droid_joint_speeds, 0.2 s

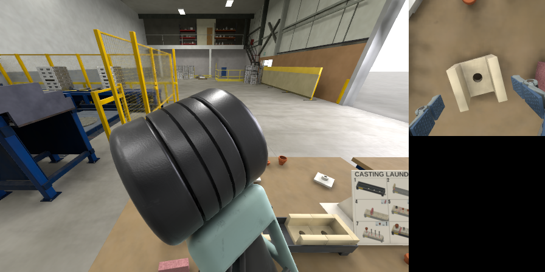R joints -70 23 -40 114 19 49 85, 372 256 100, 0 0 -100, -90 -43 0, 120. Torso joints 336. Base. Camera 11 135 652, 89 0 -46, 0 -100 0

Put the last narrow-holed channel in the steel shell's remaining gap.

[0.01, 0.16, -0.03, 0.14, 0.22, -0.22, -0.22, 0.22, 0.000, 0.000, 0.000, 0.00]
